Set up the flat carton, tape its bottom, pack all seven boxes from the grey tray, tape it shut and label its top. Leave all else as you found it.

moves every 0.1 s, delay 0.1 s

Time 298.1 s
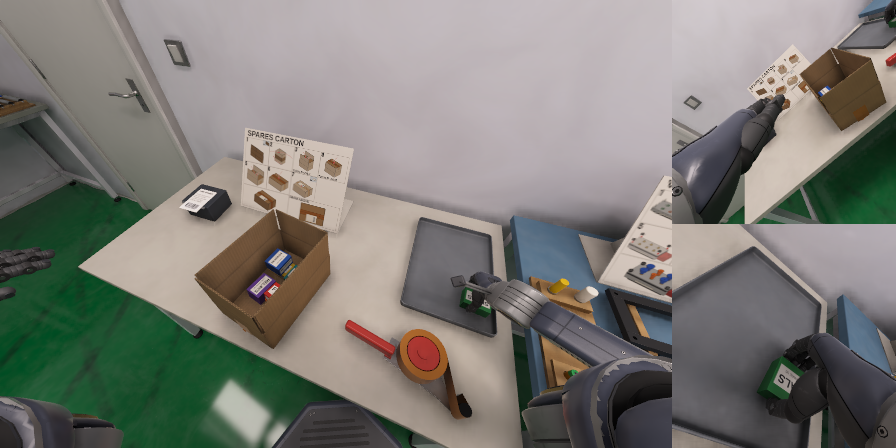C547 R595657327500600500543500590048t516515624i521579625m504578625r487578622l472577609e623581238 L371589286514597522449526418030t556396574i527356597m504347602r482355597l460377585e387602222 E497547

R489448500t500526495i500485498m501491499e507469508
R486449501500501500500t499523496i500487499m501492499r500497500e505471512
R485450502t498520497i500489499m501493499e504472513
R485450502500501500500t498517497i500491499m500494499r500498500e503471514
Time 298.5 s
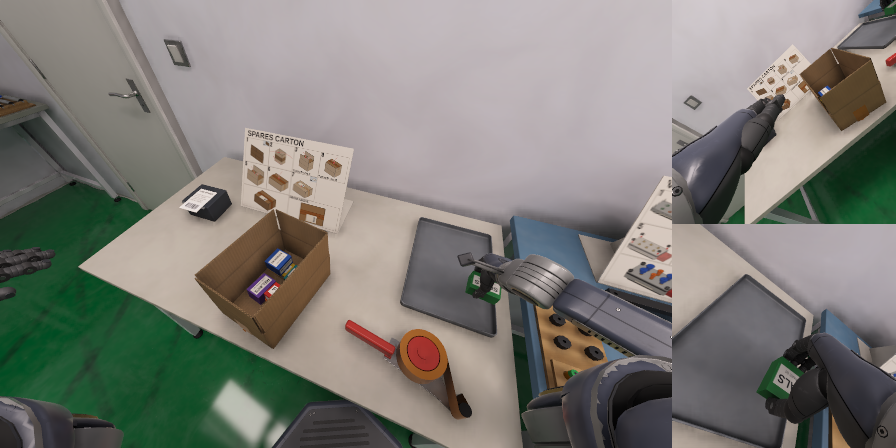C547 R591636327500600500544500590049t517515624i521579625m504578625r487577621l472576609e625569241 L371589286514597522449526418030t556396574i527356597m504347602r482355597l460377585e387602222 E497547

R485450501t498515498i500493499m500495499
R485450501500501500500t498514498
R485450501e498472515
R479456502500501500500t499516498e496471523
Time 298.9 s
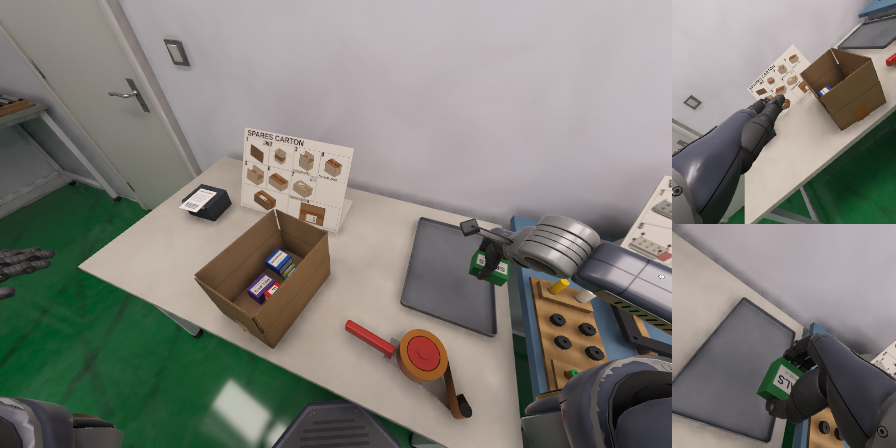C547 R585613328500600500545499589050t515513625i521578625m504578625r487577622l472576609e626556246 L371589286514597522449526418030t556396574i527356597m504347602r482355597l460377585e387602222 E497547

R468465504500502500500t499518497i500492499e494474536
R458478506e490482549
R452490507t499519497
R450497507500501500500i500491499m501494499l501499500e477499564
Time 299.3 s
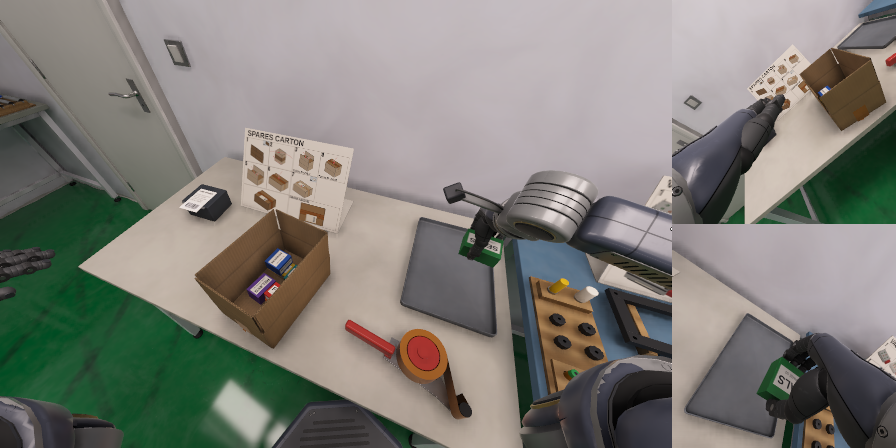C547 R571598330500600501547499588049t515513624i521578625m504578625r487577622l472576609e623546261 L371589286514597522449526418030t556396574i527356597m504347602r482355597l460377585e387602222 E497547

R449499506500502501500e471506564
R449500506
R449500506500501500500e457496555
R448500506e453487548
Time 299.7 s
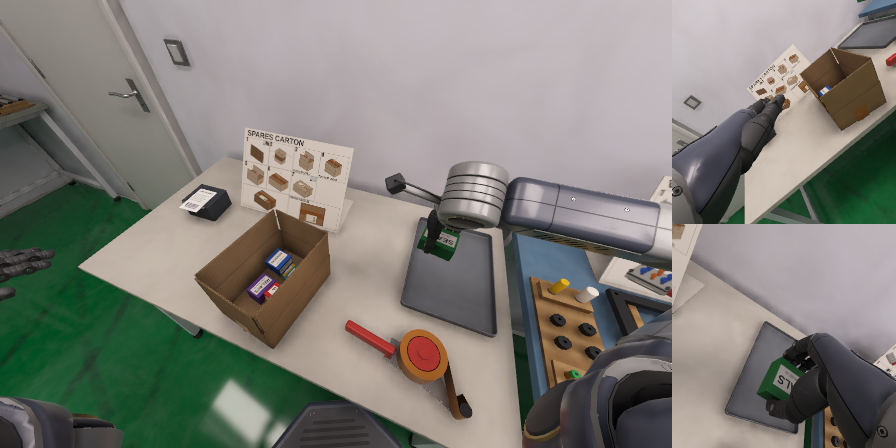C547 R549598333500600500549500587049t515513624i521578625m504578625r487577622l473576609e611546288 L371589286514597522449526418030t556396574i527356597m504347602r482355597l460377585e387602221 E497547

R448500506500501500500e451482540
R449499506e448489535
R449499506500501501500e448496530
R449500506500501501500e447491523
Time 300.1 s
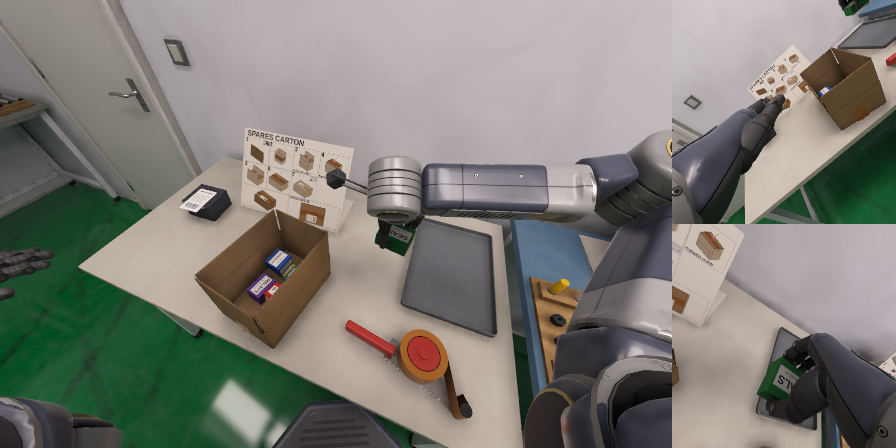C547 R526598337501600500550499586049t515513624i521578625m504578625r487577622l473576609e590541307 L371589285514597522449526418030t556396574i527356597m504347602r482355597l460377585e388602221 E497547

R450499506500501500500e446487517
R450498506500501500500e447494514
R450499506500502501500e448502511
R450500506e448507508
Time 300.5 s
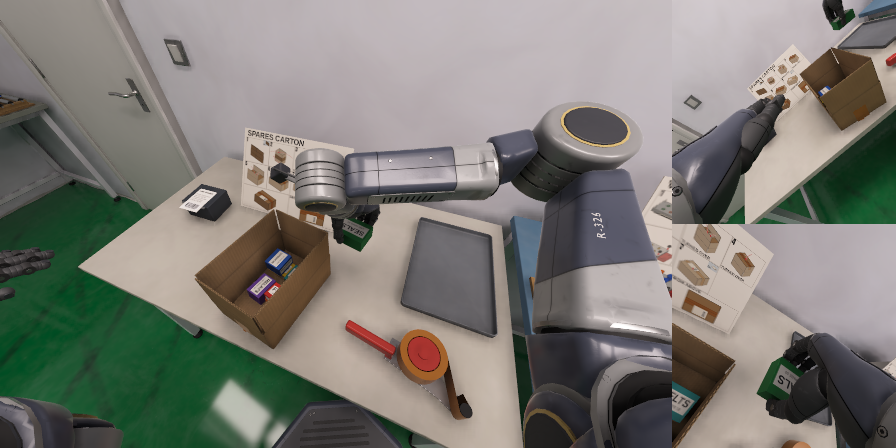C547 R504598340501600500552500585049t515513624i521578625m504578625r487577622l473576609e567537315 L371590285514597522449526418030t556396574i527356597m504347602r482355597l460377585e388602221 E497547

R450500506e448507504
R451504506501501500500e449508500
R455512505e451513498
R466525503e463518498
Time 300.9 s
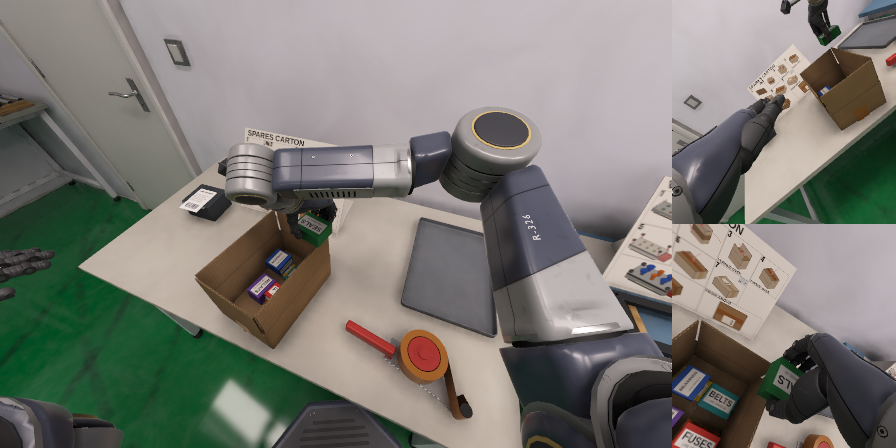C547 R481599343501600500554500584049t515513624i521578625m504578625r487577622l473576609e544540317 L371589285514597522449526418030t556396574i527356597m504347602r482355597l460377585e388602221 E497547

R482539502500500501500e479523500
R495548501t498519497m500494499r501497499l499500500e491528502
R501551500e494528502
R502552499e494528501
